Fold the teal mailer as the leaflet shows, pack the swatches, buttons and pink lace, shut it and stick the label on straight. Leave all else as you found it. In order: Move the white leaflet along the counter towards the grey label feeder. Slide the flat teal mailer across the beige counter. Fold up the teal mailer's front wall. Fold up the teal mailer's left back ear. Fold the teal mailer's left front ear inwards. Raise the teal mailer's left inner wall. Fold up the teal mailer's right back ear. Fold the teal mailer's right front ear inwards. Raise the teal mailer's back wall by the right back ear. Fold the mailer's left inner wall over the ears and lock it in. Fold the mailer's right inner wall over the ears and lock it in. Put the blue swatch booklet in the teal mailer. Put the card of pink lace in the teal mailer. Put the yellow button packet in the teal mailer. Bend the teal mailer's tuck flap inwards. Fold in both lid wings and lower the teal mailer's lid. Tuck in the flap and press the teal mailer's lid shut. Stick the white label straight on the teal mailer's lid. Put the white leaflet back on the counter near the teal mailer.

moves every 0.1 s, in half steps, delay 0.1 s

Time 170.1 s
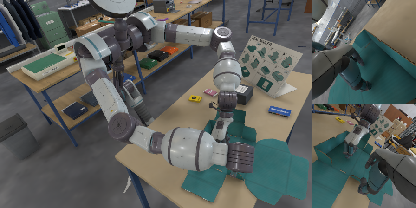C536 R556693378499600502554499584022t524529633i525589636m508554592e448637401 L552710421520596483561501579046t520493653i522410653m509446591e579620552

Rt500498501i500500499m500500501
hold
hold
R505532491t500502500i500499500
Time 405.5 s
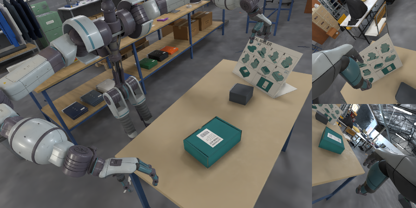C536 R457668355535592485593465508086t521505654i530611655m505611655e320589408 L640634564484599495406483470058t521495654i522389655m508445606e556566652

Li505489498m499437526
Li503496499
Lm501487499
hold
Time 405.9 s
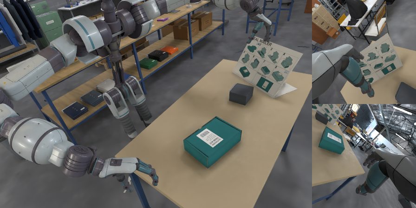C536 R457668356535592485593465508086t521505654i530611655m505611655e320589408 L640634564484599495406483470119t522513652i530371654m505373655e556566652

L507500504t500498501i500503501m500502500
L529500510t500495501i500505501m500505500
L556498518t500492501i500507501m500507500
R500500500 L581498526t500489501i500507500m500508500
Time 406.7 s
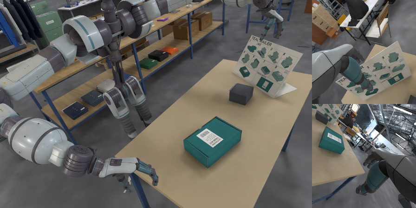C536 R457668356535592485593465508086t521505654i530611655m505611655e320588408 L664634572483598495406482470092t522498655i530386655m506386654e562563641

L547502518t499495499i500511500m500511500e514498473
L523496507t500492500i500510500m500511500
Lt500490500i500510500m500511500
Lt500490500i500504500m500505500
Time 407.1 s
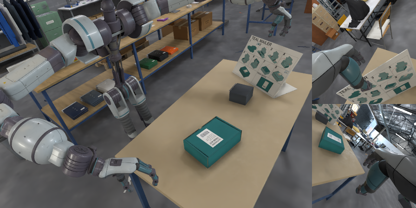C536 R457668355535592485594465508086t521505654i530611655m505611655e320588408 L673633574483598495406482470075t521493653i530398655m506398655e564563637

L500500500t500491500i500505500m500505500
Lt500490500i500504500
Lt500499500
Lt500496499i500506499m500504499
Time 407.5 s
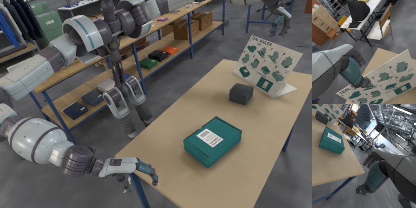C536 R457668356535592485593465508086t521505654i530611655m505611655e320588408 L673633575484599495406483470056t521481654i530405655m506406655e564563638

Lt500499500i500502500m500502500
L495514506500498500500t500495500i500502500m500503500
L490532511500496500500t500496500i500502500m500503500
L486544513500496500500t500495500i500505500m500505500
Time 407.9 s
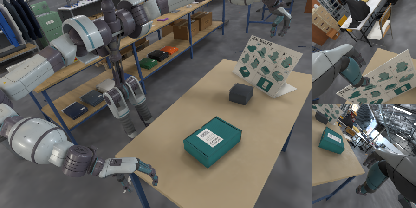C536 R457668355535592485593465508086t521505654i530611655m505611655e320588408 L673634575484599495406483470049t521478653i530409655m506409654e564563638

L486548513500496500500t500495500i500505500m500505500
L489548508500496500500t500495500i500505500m500504500
L492542503t500495500i500505500m500505500
L494538499t500495500i500505500m500505500
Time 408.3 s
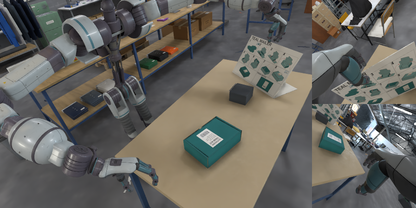C536 R457668356535592485594465508086t521505654i530611655m505611655e320588408 L670644578484599495407483467038t522472653i530415655m506414654e563566640

L496532500t500495500
L498520499t500499500i500501500m499500500
Lt500496499i500503499m500501500
L500500500t500499500i501500500
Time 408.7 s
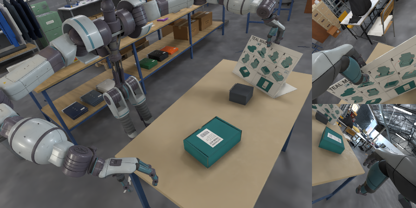C536 R457668356535592485594465508086t521505654i530611655m505611655e320588408 L669651577484599495407483467028t522467653i530419655m506419654e563568640

Lt500499500i500501500m500501500
Lt500496499i500502499m500501499
Lt500499500i500499500m500499500
Lt500498500i500502500m500502500
Lt499497501i500502501m500504501
Li500504500
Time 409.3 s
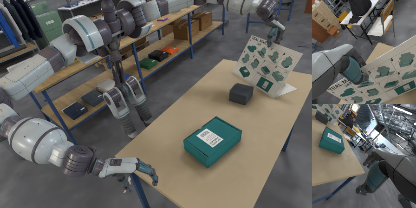C536 R457668356535592485593465508086t521505654i530611655m505611655e320588408 L669651577484599495407483467023t522464653i530421654m506420654e563568640

Lt500495500i500504500m500505500
Lt500494500i500505500m500505500
Lt500495500i500504500m500505500
Lt500495500i500505500m500505500
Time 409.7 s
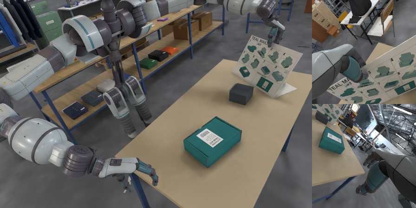C536 R457668356535592485593465508086t521505654i530611655m505611655e320588408 L669651577484599495407483467011t521458653i530427655m506427655e563568640

Lt500495500i500505500m500502500
Lt500495500i500505500m500500499
Lt500495500
Lt500497499i500503499m500502500
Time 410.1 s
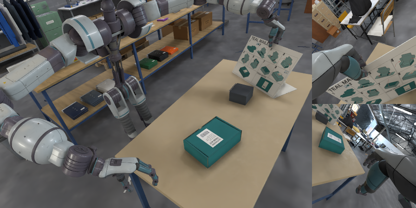C536 R457668356535592485593465508086t521505654i530611655m505611655e320588408 L669651577484599495407483466003t522452654i530431655m506429654e563568640

Lt501489496i500508497m500505499
Lt502481492i499514494m500508497
Lt502478490i499516493m500508496
Lt502478491
hold
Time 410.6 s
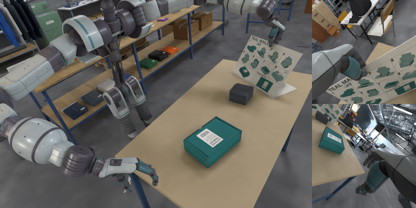C536 R457668356535592485594465508086t521505654i530611655m505611655e320588408 L669651577484599495407483466000t521450652i529432654m505431654e563568640

hold
L498498499
hold
hold
L482490495e495492511
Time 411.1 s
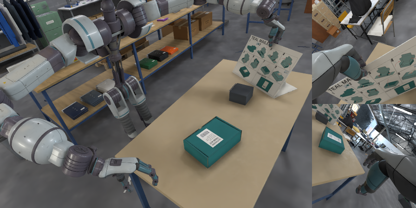C536 R457668356535592485593465508086t521505654i530611655m505611655e320588408 L669651577484599495407483466000t521450652i529433654m505432654e563568640

L463482488
L454478485
L452478484
L453480482500500500500
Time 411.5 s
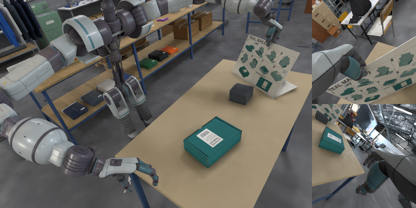C536 R457668356535592485593465508086t521505654i530611655m505611655e320588408 L661647575484599495407484466000t521450653i529433654m505432653e560567646

L455480482501500498500
L460468486
L468454488500500500500
L483438494
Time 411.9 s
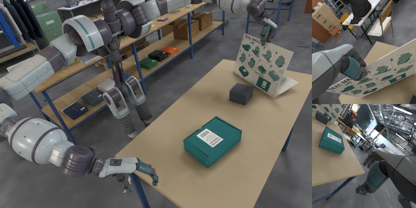C536 R457668356535592485593465508086t521505654i530611655m505611655e320588408 L652642571486599495407485466000t521451653i529433654m505432653e557568651

L494428499500500500500e495482504
L498422499
L499420497
L492428498502504501500
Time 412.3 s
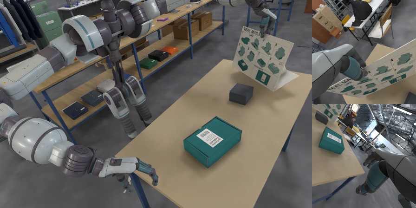C536 R457668355536592485593465508086t521505654i530611655m505611655e320588408 L650626571487599495407486466000t521451653i529433654m505432653e556564652

L478432495501506498500
L444450491501512498500
L411474486502520501500
L396488485500526500500
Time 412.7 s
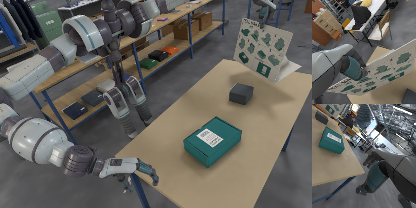C536 R457668355535592485594465508086t521505654i530611655m505611655e320588408 L642614569487599497405487473000t521451653i529433654m505432653e552566657

L394494484499526502500
L394498484501526503500
L393500481501526503500
L393500476499526502500
